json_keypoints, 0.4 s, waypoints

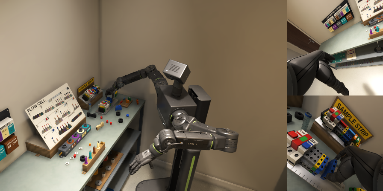R 403 -652 72, 0 0 -100, 84 -54 0, 25, tips 13 13 105, 13 64 105, 6 38 52, -9 36 47, -19 35 42. L 362 465 351, 0 0 -100, -100 0 0, 81, tips 13 10 103, 18 -89 104, 3 -90 105, -11 -90 102, -24 -88 86. Base. Camera 589 1232 1193, -22 -84 -49, -97 21 8
{"right": {"points": [403.6, -652.9, 192.1, 384.3, -640.3, 72.2, 422.3, -664.5, 72.0], "thumb": [12.7, 13.1, 104.5], "index": [13.1, 64.1, 105.4], "middle": [5.7, 37.6, 52.4], "ring": [-8.6, 35.6, 46.6], "little": [-18.6, 35.2, 42.5]}, "left": {"points": [362.5, 464.9, 470.8, 311.9, 464.9, 350.9, 412.5, 464.9, 350.7], "thumb": [12.6, 10.3, 103.3], "index": [17.8, -89.0, 104.3], "middle": [3.3, -89.5, 105.3], "ring": [-10.6, -90.1, 102.1], "little": [-23.7, -87.9, 85.8]}, "base": [0.0, 0.0, 0.000]}

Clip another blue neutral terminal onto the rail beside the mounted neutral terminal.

{"right": {"points": [405.7, -644.7, 187.1, 394.9, -635.9, 66.9, 420.0, -652.5, 67.2], "thumb": [13.6, 32.5, 100.3], "index": [14.8, 45.5, 100.9], "middle": [5.7, 37.6, 52.3], "ring": [-8.8, 35.4, 46.8], "little": [-18.2, 35.2, 42.9]}, "left": {"points": [362.4, 465.0, 470.8, 311.9, 464.9, 350.9, 412.5, 465.0, 350.7]}, "base": [0.2, 0.2, 0.001]}
